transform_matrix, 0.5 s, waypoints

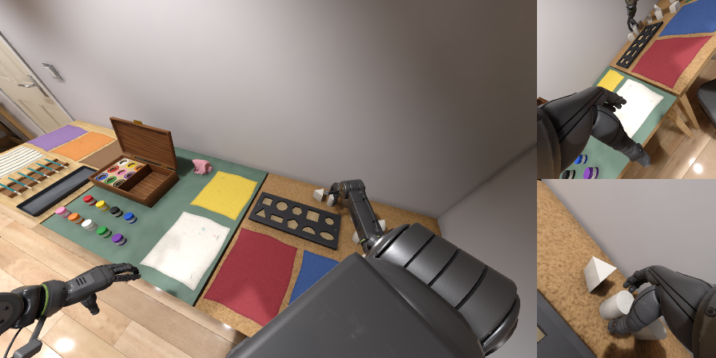R 383 -582 828, 0 0 -100, 73 -68 0, 58, tips 13 4 105, 20 75 105, 5 75 105, -9 34 56, -18 33 50. L 422 221 962, 0 0 -100, -34 94 0, 81, tips 13 10 103, 18 -89 104, 3 -90 105, -11 -90 102, -24 -88 86. Base. Camera 119 -44 1496, 58 -38 -72, -55 -84 0
right matrix: 0.685 0.729 -0.001 0.383 0.729 -0.685 -0.001 -0.582 -0.002 0.000 -1.000 0.828; gripper: 0.058; thumb: 0.013 0.004 0.105; index: 0.020 0.075 0.105; middle: 0.005 0.075 0.105; ring: -0.009 0.034 0.056; little: -0.018 0.033 0.050
left matrix: -0.940 -0.341 0.000 0.422 -0.341 0.940 0.002 0.221 -0.001 0.002 -1.000 0.962; gripper: 0.081; thumb: 0.013 0.010 0.103; index: 0.018 -0.089 0.104; middle: 0.003 -0.090 0.105; ring: -0.011 -0.090 0.102; little: -0.024 -0.088 0.086
base: 0.000 0.000 0.000

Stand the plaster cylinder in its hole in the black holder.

right matrix: 0.685 0.729 -0.002 0.382 0.729 -0.685 -0.003 -0.582 -0.004 0.001 -1.000 0.822; gripper: 0.052; thumb: 0.013 0.008 0.105; index: 0.020 0.070 0.105; middle: 0.005 0.070 0.105; little: -0.017 0.033 0.050
left middle: 0.003 -0.089 0.105
